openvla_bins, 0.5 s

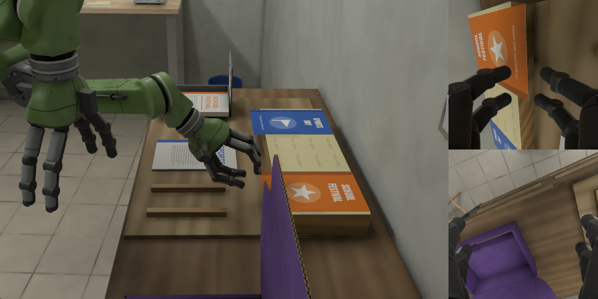R -221 32 688, -2 86 50, 34 -47 81, 126, tips 18 -74 147, 18 74 147, -18 74 147, -18 -74 147. L 51 45 1002, 73 60 34, -69 60 41, 32, tips 18 26 147, 18 -22 147, -18 -22 147, -18 22 147. Base. Camera 644, 2 -86 -50

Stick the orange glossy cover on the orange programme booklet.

128 128 128 128 128 128 255 128 128 128 128 128 128 128 128 128 128 128 128 144 151 125 123 122 118 51 128 125 127 128 130 127 128 130 127 128 126 127 128 128 128
